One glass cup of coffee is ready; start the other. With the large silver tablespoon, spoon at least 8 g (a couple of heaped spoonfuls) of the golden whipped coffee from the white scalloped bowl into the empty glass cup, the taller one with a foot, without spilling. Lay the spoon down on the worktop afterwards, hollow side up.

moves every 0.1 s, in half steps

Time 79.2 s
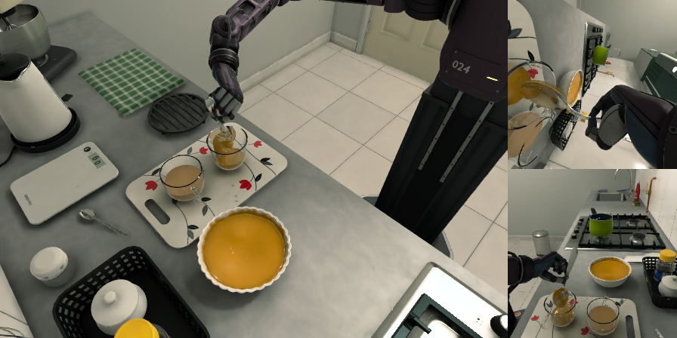C550 R477613376445553436573493432000t513534590i516542591m506538553r491536547l482535542e526577468

Rt508525477i505480486
hold
hold
hold
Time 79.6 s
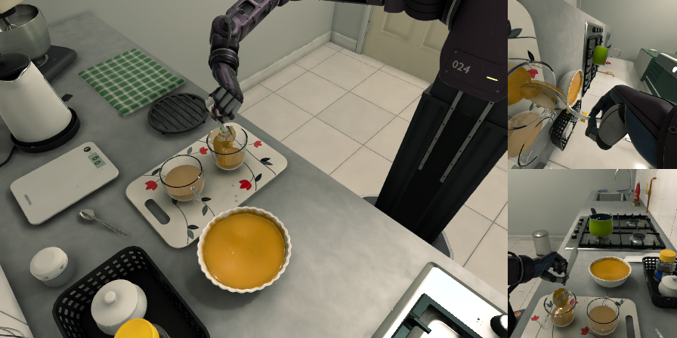C550 R477613376445553436573493432000t513534590i516542592m506538553r491536547l482535542e526577468

hold
hold
hold
hold
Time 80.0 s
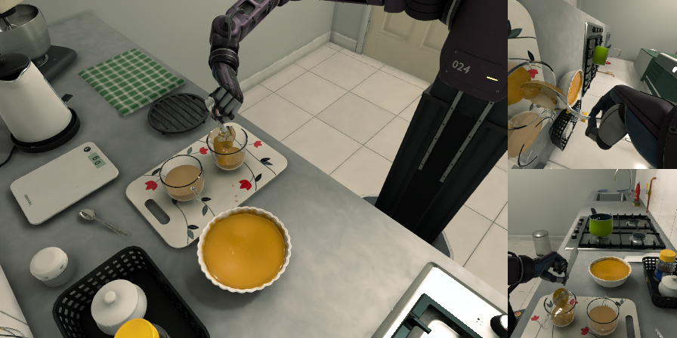C550 R477613376445553436573493432000t513534590i516542592m506538553r491536547l482535542e526577468

hold
hold
hold
hold
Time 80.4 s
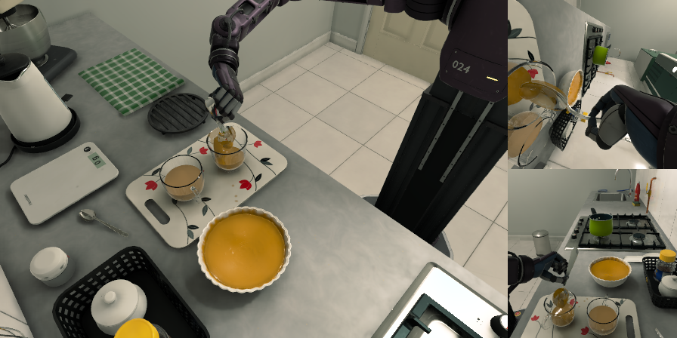C550 R477613376445553436573493432000t513534590i516542592m506538553r491536547l482535542e526577468

hold
hold
hold
Rt509525475
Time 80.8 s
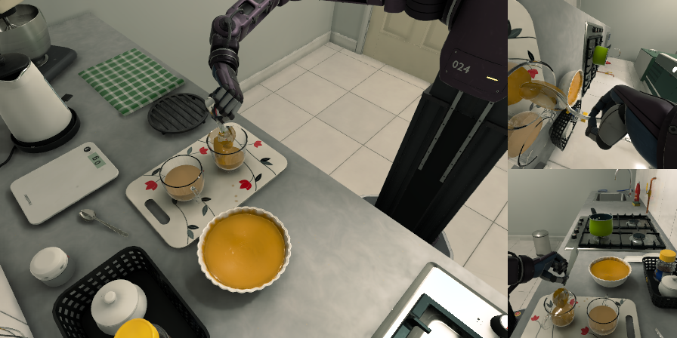C550 R477613376445553436573493432000t513534590i516542592m506538553r491536547l482535542e526577468

hold
hold
hold
hold
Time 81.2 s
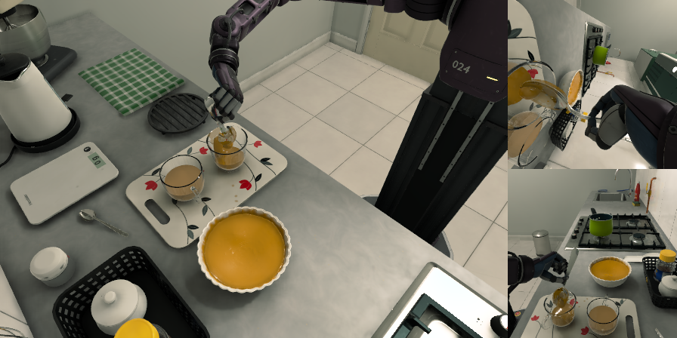C550 R477613376445553436573493432000t513534590i516542592m506538553r491536547l482535542e526577468

hold
hold
hold
hold
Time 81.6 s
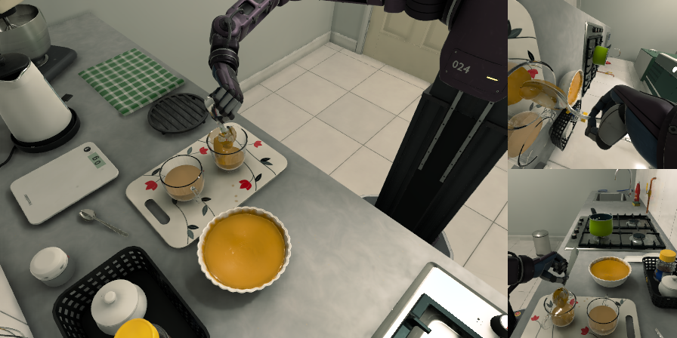C550 R477613376445553436573493432000t513534590i516542592m506538553r491536547l482535542e526577468

hold
hold
R503432499
R503388499
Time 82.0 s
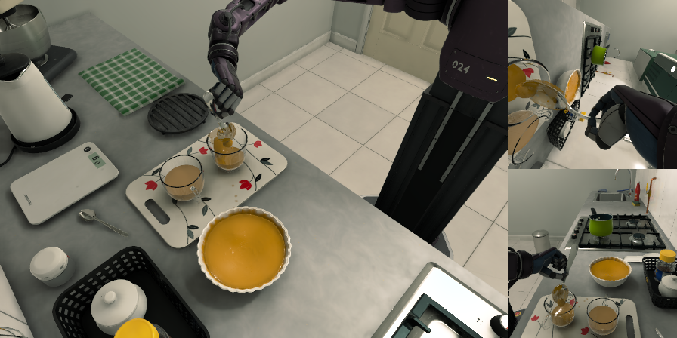C550 R477606376445553436573493432000t513534590i516542592m506538553r491536547l482535542e526577469

R503472499
R504588500
R501542498
R498424499
